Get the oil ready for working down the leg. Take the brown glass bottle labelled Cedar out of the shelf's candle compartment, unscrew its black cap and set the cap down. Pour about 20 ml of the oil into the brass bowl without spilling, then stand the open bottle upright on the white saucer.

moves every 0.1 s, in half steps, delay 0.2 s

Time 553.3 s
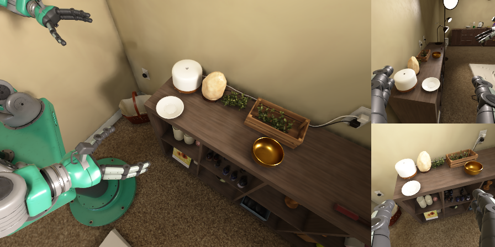C560 R456606292554555564572509431126t500425646i512574647m488574647e366535233 L390591408589524462459511410126t500575645i512426647m488426647e299528401

hold
R506502500499498502500t500506500i500494500m500494500
R517504502499498504500t500512500i500489500m500489500
R532510504498496507500t500511500i500489500m500489500
R547516506495492512500t500509499i500490499m500490499
R563528512491490515500t500500501i500499500m500499500
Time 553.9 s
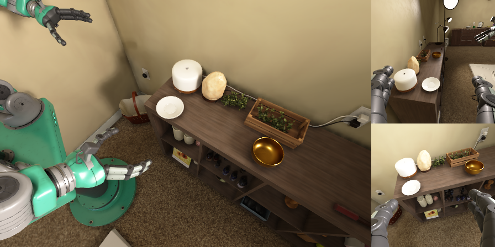C560 R459606292552557564572511432115t500434646i512565647m488565647e369534233 L390591408589524462459512410126t500575645i512426647m488426647e299528401

R572544520492488517500t500510502i500492501m500492501
R571556527491490515500t500499500i500498500m500498500
R564570533491494513500t500501499
R553576538490498511500t500499499i500499500m500499500
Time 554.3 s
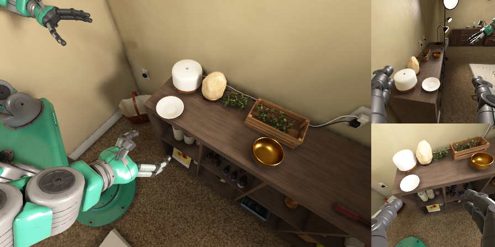C560 R472614295539566564576516437100t500441647i512558647m488558647e391532236 L390591408589524462459512410126t500575645i512426647m488426647e299528401

R541586539492500508500t500512501i500491501m500491501
R532590541493500504500t500501500i500501500m500501500
R526592543495502503500t500499499m500503499
R521594542494504502500
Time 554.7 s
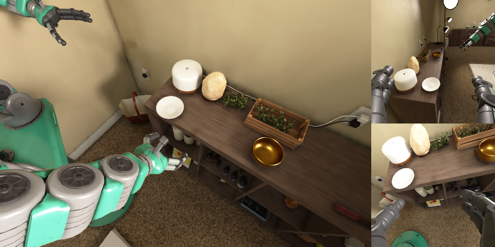C560 R483631303532572561577518439091t500445647i512553648m488553648e414537244 L390591408589524462459512410126t500575645i512426647m488426647e299528401

R514598544494504502500
R512598544494504502500
R512600544t500499500
R510600545496504499500
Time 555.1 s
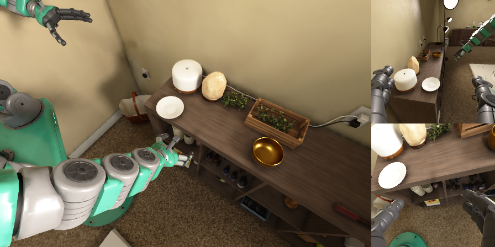C560 R488652313531575558576517437099t500442646i512557647m488558647e429550248 L390591408589524462459512410126t500575645i512426647m488426647e299528401

R508600545
R506602546497504497500
R504600545497506497500
R502600545
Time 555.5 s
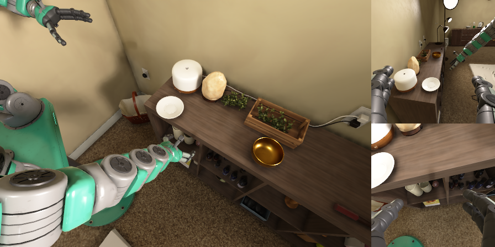C560 R490673323531577556575516436100t500441646i512558647m488558646e442568252 L390591408589524462459512410126t500575645i512426647m488426647e299528401

R501596543499504496500
R499598542501506496500
R495596545501506496500e506614521
R492588541501506496500e507592535
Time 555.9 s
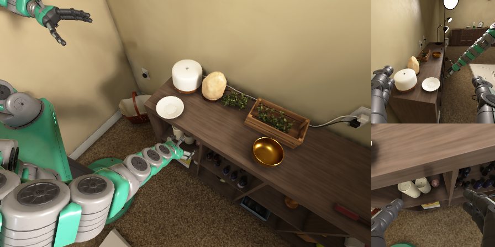C560 R490697334535576555573514433100t500441646i512558647m488558646e450598256 L390591408589524462459512410126t500575645i512426647m488426647e299529401

R489572538501504496500e511568541
R489566536501504496500e512556544
R487568543502504493500e512558555
R480576551504504493500e512566567
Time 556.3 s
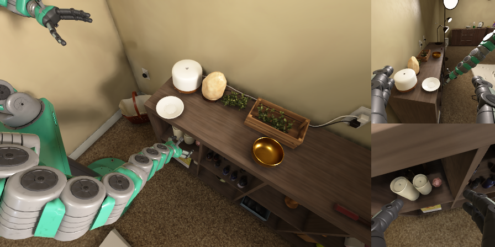C560 R489713341538575554572513431100t500441646i512558647m488558646e452611262 L390591408589524462459512410126t500575645i512426647m488426647e299528401

R474574557504506491500e512564586
R469570562503508489500e516554609
R463558570503510487500e509548630
R452548577504510484500e493546638
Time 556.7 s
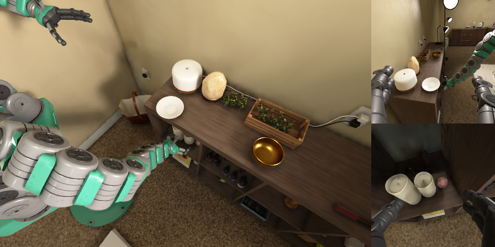C560 R484730354545571554570510429100t500441646i512558647m488558646e455627282 L390591408589525462459512410126t500575645i512426647m488426647e299528401

R446530578504512482500e473542640
R443518573504512482500e454538632
R448506563502512483500
R456500551502512483500
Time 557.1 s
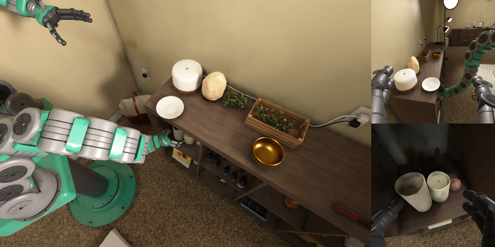C560 R474737368555565553566506425100t500441646i512558647m488558646e453635304 L390591408589525462459512410126t500575645i512426647m488426647e299528401

R464498536501508487500
R475496523500506492500
R489498511
R497500503
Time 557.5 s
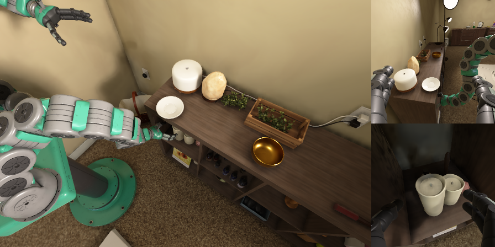C560 R466737379565558549561500420100t500441646i512558647m488558646e441640325 L390591408589525462459512410126t500575645i512426647m488426647e299528401

hold
hold
R505504503t500502500m500498500
R513512509499502502500t500503500e497496528
R523520517495504505500t500509501i500495501m500493501e491490552
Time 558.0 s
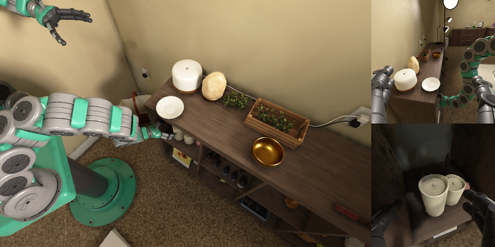C560 R465737379565558549560500420100t500441646i512558647m488558646e440640326 L390591408589525462459512410126t500575645i512426647m488426647e299528401

R530526521494506508500t500501500i500501500m500499500e486490555
R529530523494508510500t500505500i500496500m500494500e481496553
R531528525494508508500t500498499i500501499m500501500
R526526522495506505500t500501500i500499500m500498500
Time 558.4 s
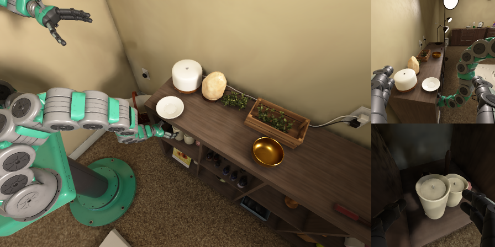C560 R470741382564561546558500419092t500446646i512556648m488554647e438639334 L390591408589525462459512410126t500575645i512426647m488426647e299528401

R524522519497504503500t500497500i500500499m500502500
R518518514499502502500m500502500
R517514510
R512512505
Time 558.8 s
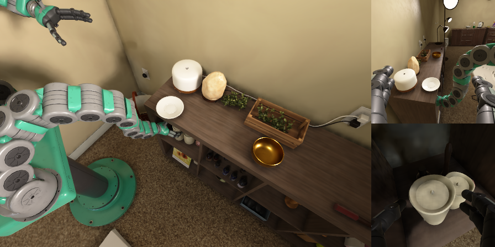C560 R476747387564565541555500416092t500446646i512555647m488553647e435640344 L390591408589525462459512410126t500575645i512426647m488426647e299528401

R505508505
R503504503
hold
hold
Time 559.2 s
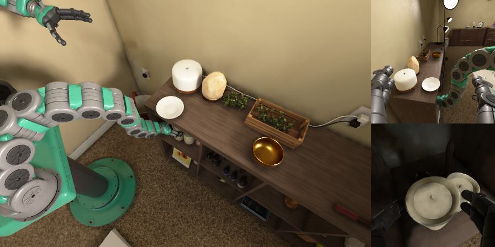C560 R478750388563566541554500416094t500444646i512555646m488555647e434642347 L390591408589525462459512410126t500575645i512426647m488426647e299528401

Rt500503500i500496501m500498500
Rt500506500i500494501m500496500
Rt500505500i500494500m500495500
Rm500495500
Ri500496500m500495500
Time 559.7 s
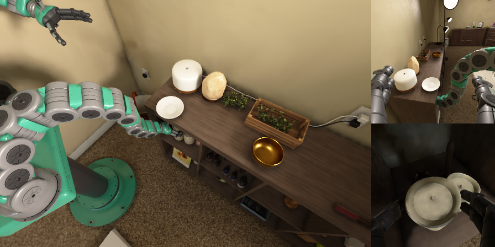C560 R479750389563566541554500416086t500448646i512550647m488552647e434642348 L390591408589524462459512410126t500575645i512426647m488426647e299528401

Rt500501500i500495500m500495500
Rt500502500i500495500m500495500
Rt500504500i500495500m500495500
Rt500504500i500495500m500495500
Rt500504500i500501500m500495500
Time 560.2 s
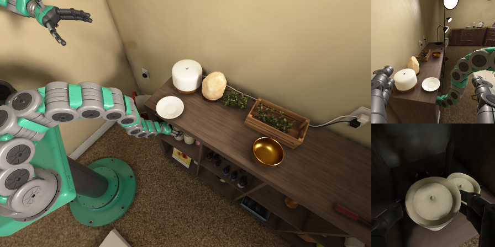C560 R479750389563566541554500416079t500450646i512545647m488546647e434642348 L390591408589524462459512410126t500575645i512426647m488426647e299528401

Rt500503500i500501500m500501500
Ri500497500m500497500
Rt500509499i500490499m500491499
Rt500516499i500485499m500485499
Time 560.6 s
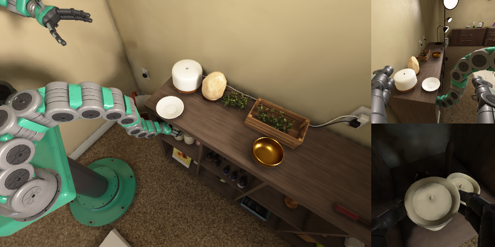C560 R479750389563566541554500416074t500453646i512545647m488545647e434642348 L390591408589524462459512410126t500575645i512426647m488426647e299528401

Rt500517498i500485498m500485498
Rt500519497i500484498m500483498
hold
Rt500519498
hold
L502500499t500497500i500503500m500503500
R498498499 L508504498501500504500t500492500i500509500m500509500
R497496497 L517510495500500508500t500488500i500512500m500512500
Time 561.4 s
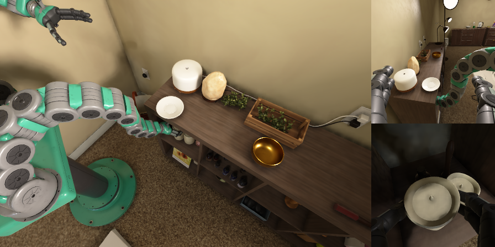C560 R479750389563566541554500416070t500455645i512542646m488542646e434642348 L390591408589524462459512410126t500575645i512426647m488426647e299528401

R497492495 L531520492499498513500t500489500i500511500m500511500
R492488492 L546528488499498519500t500491500i500511500m500511500
R485486481 L561538482501496527500t500494500i500511500m500511500
R480482470500498500500 L572548477502494531500t500495500i500511500m500511500
